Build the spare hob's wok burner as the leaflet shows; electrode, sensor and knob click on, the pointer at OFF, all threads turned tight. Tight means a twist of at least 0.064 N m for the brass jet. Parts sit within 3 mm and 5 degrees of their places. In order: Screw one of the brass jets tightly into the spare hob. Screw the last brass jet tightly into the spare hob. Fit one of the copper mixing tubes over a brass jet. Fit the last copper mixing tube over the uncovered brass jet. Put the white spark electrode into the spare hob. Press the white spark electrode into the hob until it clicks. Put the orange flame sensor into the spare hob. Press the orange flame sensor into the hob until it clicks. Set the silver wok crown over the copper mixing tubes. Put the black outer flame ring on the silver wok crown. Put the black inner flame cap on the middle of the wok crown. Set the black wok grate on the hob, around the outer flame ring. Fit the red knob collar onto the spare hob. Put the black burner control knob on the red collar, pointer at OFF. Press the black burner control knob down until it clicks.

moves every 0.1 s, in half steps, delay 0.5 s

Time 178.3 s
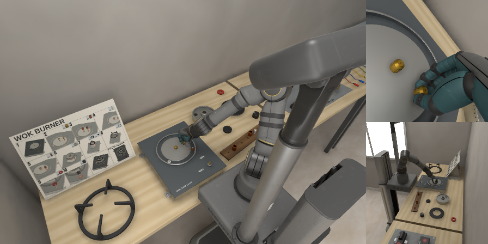C546 R501721432501600499446501584004t513531603i521549605m504547604e576622408

R497498501501640498500t502516494m500498499
R498498504500640500500e446558525
R498498504500640500500
R500498504500638500500
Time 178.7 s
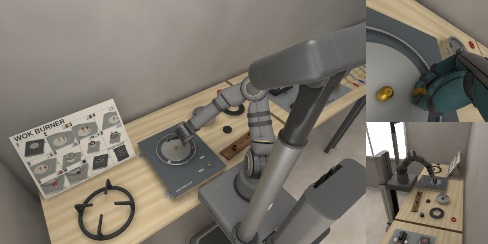C546 R501721432499600500523500597005t514529604i521548605m505546603e560627414

R501498503500638500500
R501498503502640501500e510538527
R501498503502640501500
R501498503500622500500
